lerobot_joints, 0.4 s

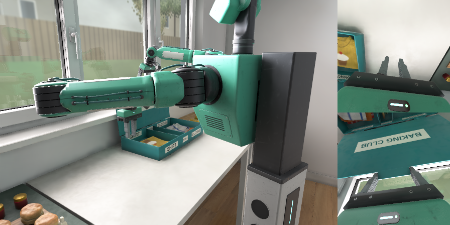R joints 101 9 -92 49 89 -73 22, 845 -37 382, 42 15 -90, -33 94 0, 90. L joints 82 65 -89 131 84 -88 84, 428 277 195, 0 0 -100, -31 95 0, 28. Torso joints 687. Base. Camera -470 733 543, 78 -58 -24, -60 -80 0
{"right_j1.pos": 101.1, "right_j2.pos": 9.0, "right_j3.pos": -91.6, "right_j4.pos": 49.1, "right_j5.pos": 88.6, "right_j6.pos": -72.6, "right_j7.pos": 22.1, "right_grip.pos": 82, "left_j1.pos": 82.5, "left_j2.pos": 65.3, "left_j3.pos": -89.0, "left_j4.pos": 130.9, "left_j5.pos": 83.7, "left_j6.pos": -87.5, "left_j7.pos": 83.6, "left_grip.pos": 25, "t1.pos": 686.8, "forward.pos": 0.0, "left.pos": 0.0, "turn_left.pos": 0.0}

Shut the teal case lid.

{"right_j1.pos": 101.5, "right_j2.pos": 11.0, "right_j3.pos": -91.7, "right_j4.pos": 53.2, "right_j5.pos": 87.9, "right_j6.pos": -72.5, "right_j7.pos": 24.3, "right_grip.pos": 73, "left_j1.pos": 82.5, "left_j2.pos": 65.3, "left_j3.pos": -89.0, "left_j4.pos": 131.0, "left_j5.pos": 83.7, "left_j6.pos": -87.5, "left_j7.pos": 83.7, "left_grip.pos": 25, "t1.pos": 686.8, "forward.pos": 0.0, "left.pos": 0.0, "turn_left.pos": 0.0}
